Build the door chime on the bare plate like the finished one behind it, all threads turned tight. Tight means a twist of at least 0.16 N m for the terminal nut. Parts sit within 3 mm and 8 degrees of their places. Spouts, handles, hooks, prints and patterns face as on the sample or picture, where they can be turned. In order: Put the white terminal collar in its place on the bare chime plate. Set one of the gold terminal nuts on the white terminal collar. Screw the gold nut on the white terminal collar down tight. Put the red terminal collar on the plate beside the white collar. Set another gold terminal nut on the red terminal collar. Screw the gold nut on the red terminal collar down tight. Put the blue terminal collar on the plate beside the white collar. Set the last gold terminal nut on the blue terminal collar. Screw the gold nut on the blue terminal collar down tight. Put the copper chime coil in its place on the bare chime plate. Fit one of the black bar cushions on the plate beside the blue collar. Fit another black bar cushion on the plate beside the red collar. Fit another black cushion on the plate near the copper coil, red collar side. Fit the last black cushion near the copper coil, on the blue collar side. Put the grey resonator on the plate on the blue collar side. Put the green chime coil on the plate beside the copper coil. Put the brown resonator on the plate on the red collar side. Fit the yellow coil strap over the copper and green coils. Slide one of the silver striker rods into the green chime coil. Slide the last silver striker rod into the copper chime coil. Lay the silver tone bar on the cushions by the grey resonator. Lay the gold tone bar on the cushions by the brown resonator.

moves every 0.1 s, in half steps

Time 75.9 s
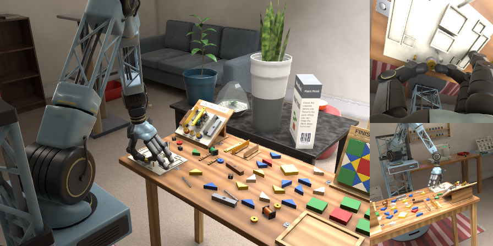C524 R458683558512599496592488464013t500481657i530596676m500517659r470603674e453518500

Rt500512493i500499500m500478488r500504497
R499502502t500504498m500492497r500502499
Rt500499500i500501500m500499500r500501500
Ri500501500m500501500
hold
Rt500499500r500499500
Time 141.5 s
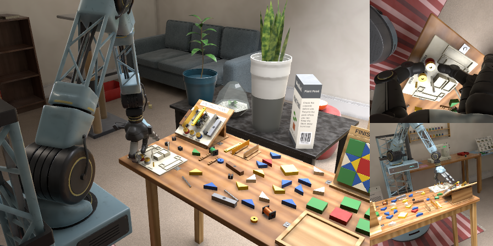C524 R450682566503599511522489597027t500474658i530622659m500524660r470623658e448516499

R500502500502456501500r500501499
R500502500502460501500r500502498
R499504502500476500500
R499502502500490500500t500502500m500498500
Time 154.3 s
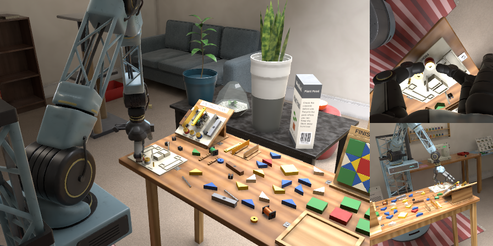C524 R451682567500599512500488599026t500472658i530621660m500522660r470621660e455517497

R498510499t500501500i500503497r500504497
R500512500t500502500
Ri500502499
R500504500t500505500m500496500
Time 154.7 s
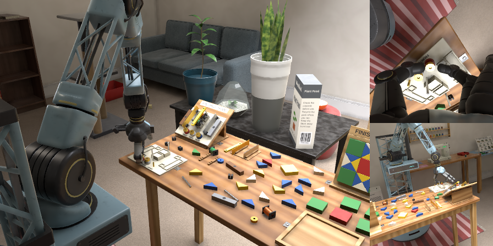C524 R451683567500599512500488599027t500473658i530624657m500524660r470625657e455518498

Rt500505500m500495500
Rm500495500
Rt500498500m500495500
Rm500498500
Rt500506497i500499500m500489494r500498502
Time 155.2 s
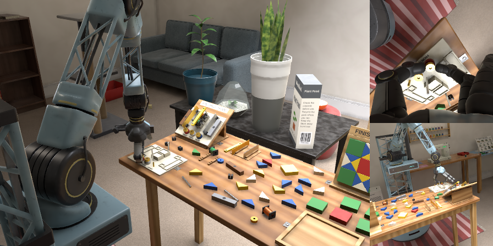C524 R450683567500599512500488599020t500475658i530623659m500518661r470624657e455518498

Rt500514493i500496503m500480488r500495505
Rt500520489i500493505m500473481r500492506
Rt500518490i500494505m500474483r500492507
Rt500519490i500496503m500473483r500492506
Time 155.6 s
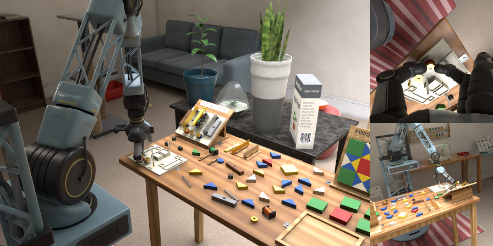C524 R450683567500599512500488599015t500478657i530612668m500516659r470617663e455518498

Ri500498502r500492506
Ri500498501r500492505
Ri500498501r500492505
R502504501500500500500i500497502r500492505
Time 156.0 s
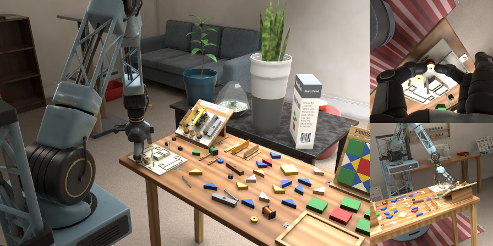C524 R450683567500599512500488599014t500479657i530608670m500516659r470606671e455518498

R502504501500510500500i500495503r500492504
R502502501500520500500
R502504501500526500500
R502504501500526500500t500517490i500498501r500495502
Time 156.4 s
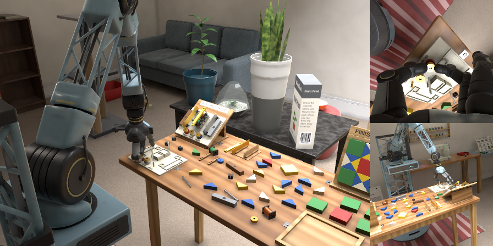C524 R450683567502599513514487598014t500479657i530604673m500516659r470599674e452517499

R502504501498526499500
R502504501498526499500i500498501
R502504501498526499500
R502504501500528500500
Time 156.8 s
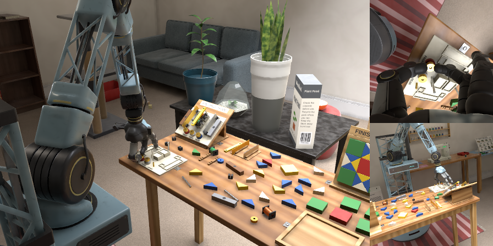C524 R451683567504599512531487594013t500479657i530602674m500516659r470595676e446517500

R500504500499528502500i500498501
R500504500499528502500
R500504500497522501500
R500504500498514499500e493492490
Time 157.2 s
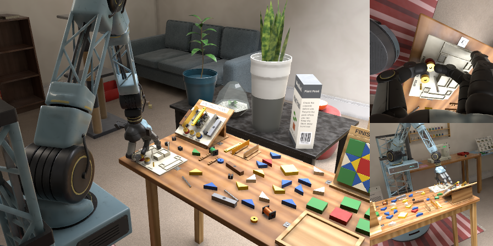C524 R451683567505599511545487588014t500479657i530600674m500516659r470595676e443516501

R500504500498510499500i500498501
R500504500500512500500
R500504500500512500500e502492490
R500504500499510502500
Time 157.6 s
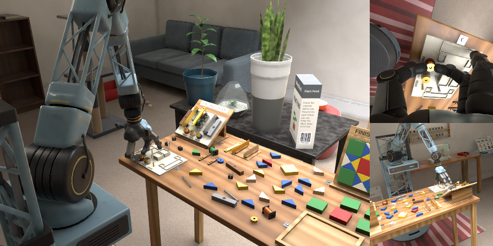C524 R451683567506599512550487586014t500479657i530599675m500516659r470595676e442516501

R500502500500496500500e498488486
hold
hold
hold
hold
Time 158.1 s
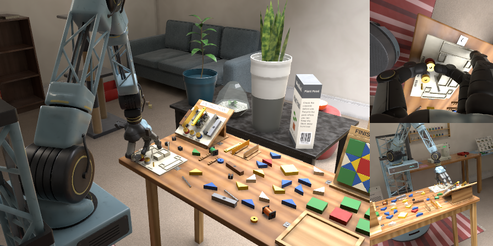C524 R451683567506599512548486587014t500479657i530599675m500516659r470595676e442516501

R500502500497508501500
R500502500497512501500
hold
R500502500500504500500
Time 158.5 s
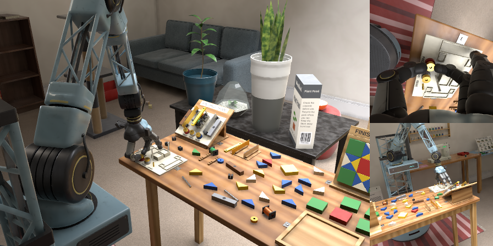C524 R451683567507599511551487585014t500479657i530599675m500516659r470595676e441516501

hold
hold
Rt500514492i500499500m500479488
R500500500t500505498m500492497
Rt500499500i500501500m500499500
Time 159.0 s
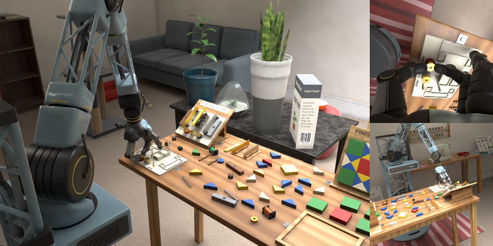C524 R451683566507599512551486585014t500479658i530598675m500516659r470595676e441516501

Ri500501500m500501500
Rt500499499
Rm500501499
Rt500497500m500503500
Rt500495500i500508495m500508500r500510495
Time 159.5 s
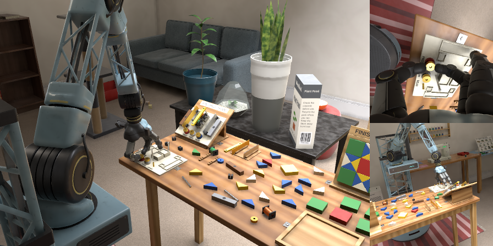C524 R451682566507599511552487584018t500476658i530599675m500518659r470595676e441516501

Rt500495500i500514491r500519489
Rt500498500i500515490m500504501r500520488
Rt500501500i500515489r500518488
Ri500513490r500511492
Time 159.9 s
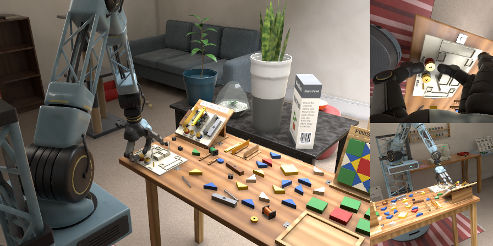C524 R451682567507599511552487584028t500473658i530615665m500524660r470617663e441516501

Rr500507494
R500490500t500497501i500505496m500503500r500503497
R500466500m500504500r500504496
R522444499
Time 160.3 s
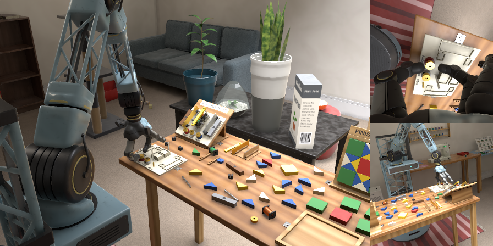C524 R451681567507599511552487584029t500472658i530623658m500525660r470621661e441514499

R557434495500496500500t500498500i500501499
R595442494500494500500
R617458492500492500500
R626472492500492500500
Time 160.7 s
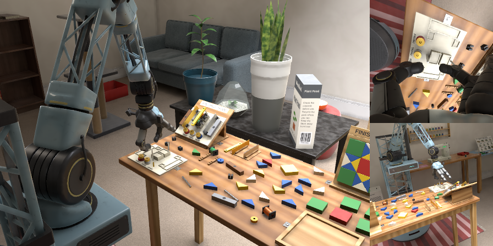C524 R467668566507599512549486586034t500470658i530625657m500528660r470621661e450509489

R629476491500490500500
R630482492500490500500
R630490492500492500500
R630504492500492500500
